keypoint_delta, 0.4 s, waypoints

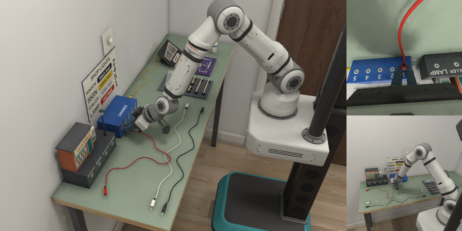R -169 918 1038, -70 68 21, -29 0 -96, 10. Camera 971, 1 64 77, 100 -1 0

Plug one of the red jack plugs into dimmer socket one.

R487500504496500491502500510
